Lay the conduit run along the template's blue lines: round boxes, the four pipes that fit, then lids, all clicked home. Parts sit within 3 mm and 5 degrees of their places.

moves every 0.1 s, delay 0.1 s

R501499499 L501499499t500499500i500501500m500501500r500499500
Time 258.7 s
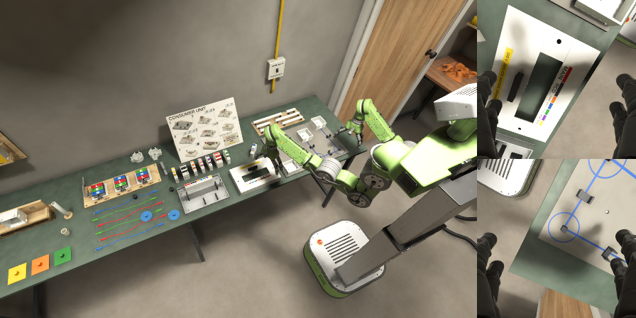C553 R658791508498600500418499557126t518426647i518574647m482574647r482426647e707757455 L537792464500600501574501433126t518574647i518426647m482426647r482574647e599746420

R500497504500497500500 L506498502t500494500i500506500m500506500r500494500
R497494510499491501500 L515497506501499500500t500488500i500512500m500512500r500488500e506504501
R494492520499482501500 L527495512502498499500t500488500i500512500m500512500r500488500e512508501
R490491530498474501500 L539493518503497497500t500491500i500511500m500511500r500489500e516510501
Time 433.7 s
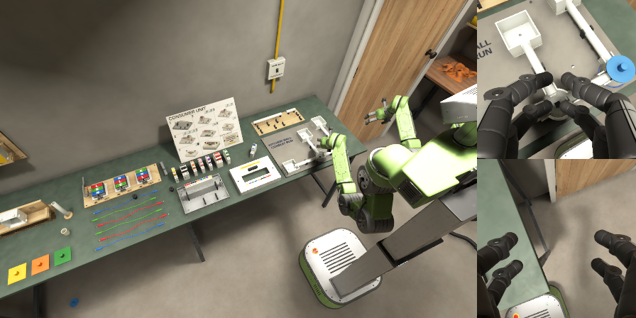C553 R709787543498591541600500506084t518450647i518550647m482550647r482450647e713750443 L621791498506579561599500490008t518512647i518488647m482488647r482512647e623761385

R525497503
R513498501499501499500
R505499499
hold
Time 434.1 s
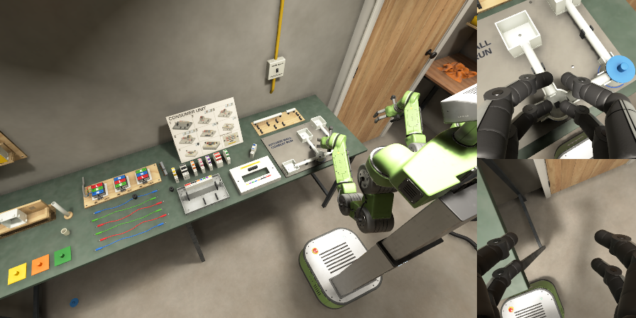C553 R721786545497593537600500506084t518450647i518550647m482550647r482450647e716747447 L621791498506579561599500490008t518512647i518488647m482488647r482512647e623761385

hold
hold
hold
hold
R498499498
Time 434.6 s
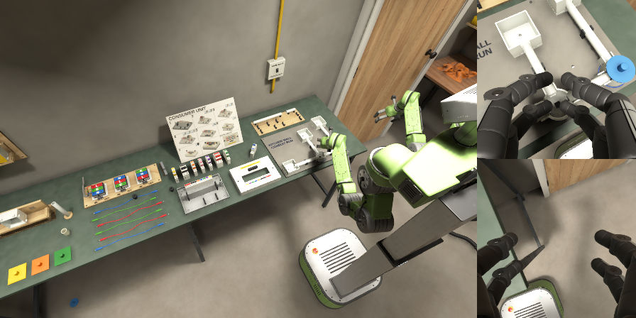C553 R721786545498593537600500506084t518450647i518550647m482550647r482450647e716747447 L621791498506579561599500490008t518512647i518488647m482488647r482512647e623761385

hold
hold
hold
R501499496496499500500 L491498494497499500500t500505500i500495500m500495500r500505500
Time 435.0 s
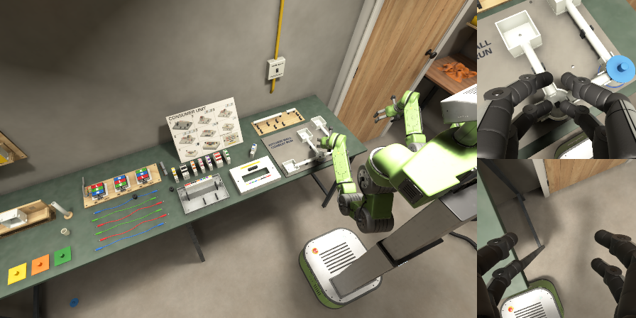C553 R721786545498593537600500506084t518450647i518550647m482550647r482450647e716747447 L621791498506579561599500490008t518512647i518488647m482488647r482512647e623761385

R503499492492498500500 L481497488494498501500t500510500i500489500m500490500r500510500
R505498490488497499500 L468496482490498501500t500515500i500484500m500484500r500515500
R506499488486496499500 L459496477486497501500t500517500i500482500m500482500r500518500
R506499487486496499500e503488517 L453495474484496501500t500518500i500481500m500481500r500519500e496493508
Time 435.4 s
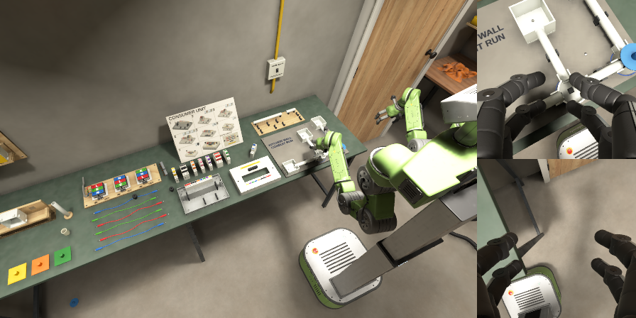C553 R722786542498597525600500509084t518450647i518550647m482550647r482450647e717744450 L611790492504585552600500492031t518524647i518477647m482477647r482522647e622759386

R505499487486497499500 L452494473483496501500t500518500i500481500m500481500r500520500
R504499490488497499500 L452494473483496501500t500518500i500481500m500480500r500520500
R503498493491498499500 L452494474483496501500t500518500i500481500m500481500r500519500
R501499495 L452495473483496501500
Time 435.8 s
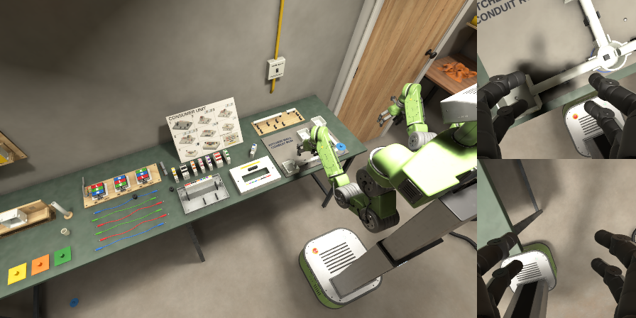C553 R724786537499600506599501514084t518450647i518550647m482550647r482450647e718738457 L591788480501595531600499498075t518546647i518455647m482455647r482545647e618754392

R500499497 L453495473483496501500r500507499e482486522
L456495475484497501500r500503499e480491521
L460496478486497501500e481490519
L471497484490497500500m500499500
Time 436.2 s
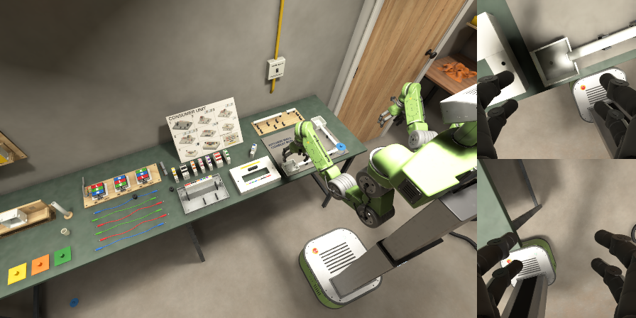C553 R725786536499600504599500514084t518450647i518550647m482550647r482450647e718737458 L571786469500600508600500503094t518555647i518445647m482445647r482555647e611748400

L482498489494498500500
L492499494
L498498497499500501500
hold
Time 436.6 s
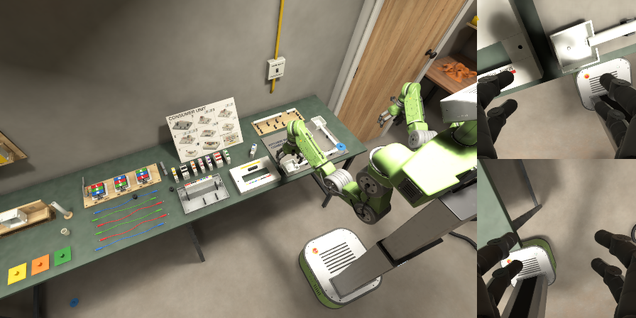C553 R724786536499600504599500514084t518450647i518550647m482550647r482450647e718737458 L565786465500600501600500506095t518555647i518445647m482445647r482555647e606744403

hold
hold
B500504500
B500510500
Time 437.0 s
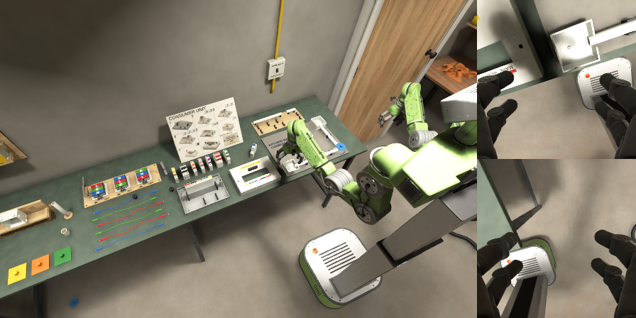C553 R725786536499600504599500514084t518450647i518550647m482550647r482450647e718737458 L565786465500600500600500506095t518555647i518445647m482445647r482555647e607744403

B500518500
B499525500
B499533500
B499539500
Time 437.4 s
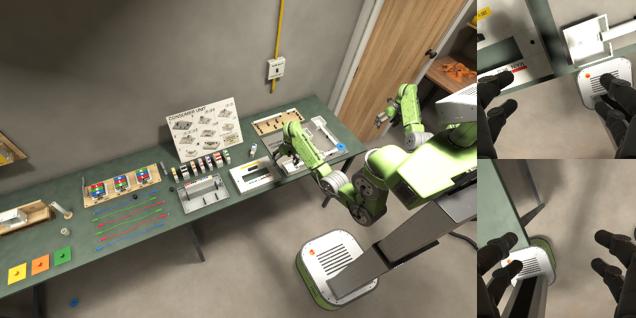C553 R717786533499600504599501514084t518450647i518550647m482550647r482450647e712737455 L557786462500600500600500506095t518555647i518445647m482445647r482555647e600744400

B499545500
B499550499
B499555499
L500500499 B499559500
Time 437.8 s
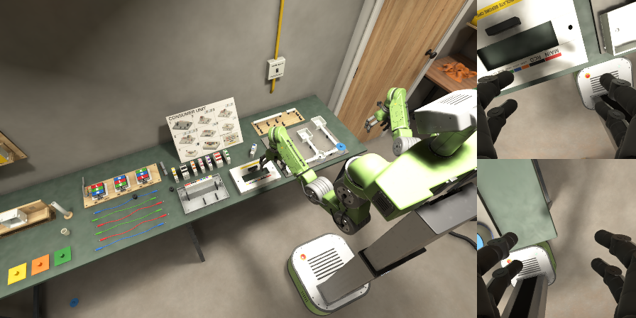C553 R699786524499600504599501514084t518450647i518550647m482550647r482450647e695737447 L539786453500600500600500506095t518555647i518445647m482445647r482555647e583744393

B499563500
B499566500
B499567500
B499568500
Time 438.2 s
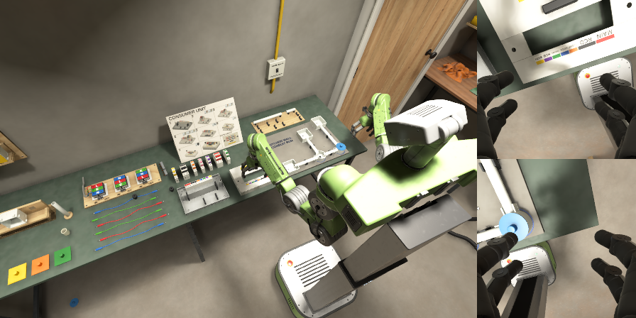C553 R674786513499600504599501514084t518450647i518550647m482550647r482450647e670737436 L514786442500600500600500506095t518555647i518445647m482445647r482555647e559744382

B499568499
B499568499
B499567500
B499564500
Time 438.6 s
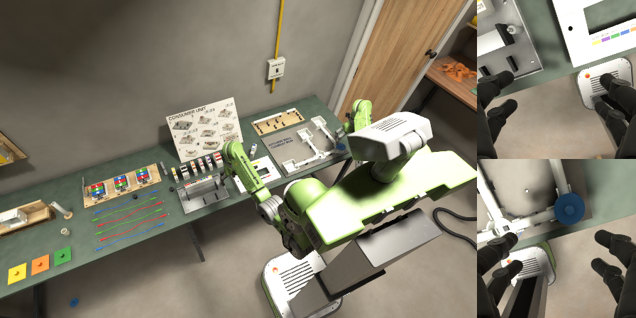C553 R647786501499600504599500514084t518450647i518550647m482550647r482450647e643737424 L487786430500600500600500505095t518555647i518445647m482445647r482555647e532744370

B498561500
B498557499
B499553499
B500548500
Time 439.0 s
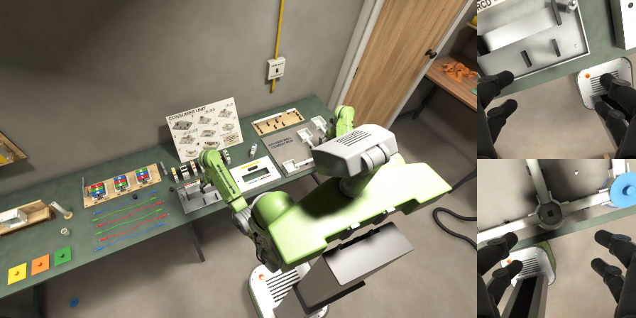C553 R623785490499600504599500514084t518450647i518550647m482550647r482450647e619737413 L463786419500600500600500505095t518555647i518445647m482445647r482555647e508744359

B499542500
B499535500
B500528500
B500522500
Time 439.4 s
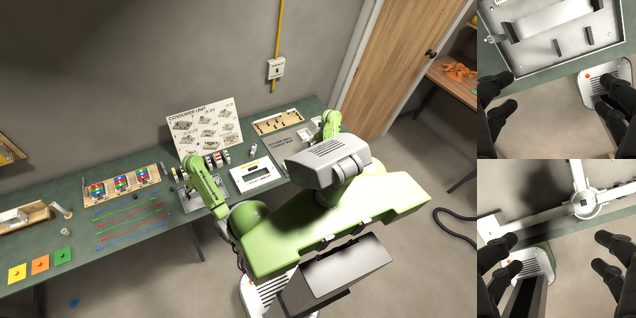C553 R607785483499600504599500514084t518450647i518550647m482550647r482450647e602737405 L447786412500600500600500505095t518555647i518445647m482445647r482555647e491744351

B500515500
hold
hold
hold
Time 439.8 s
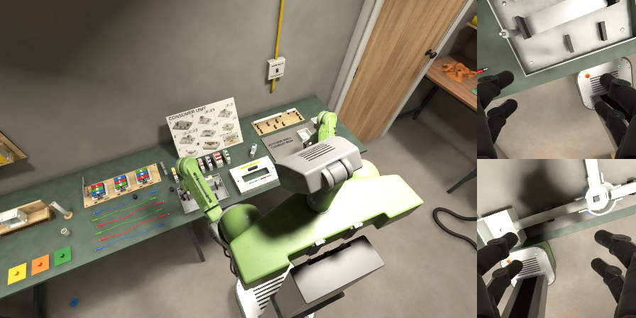C553 R602785481499600504599500514084t518450647i518550647m482550647r482450647e596737403 L442786410500600500600500505095t518555647i518445647m482445647r482555647e484744349

hold
hold
hold
hold
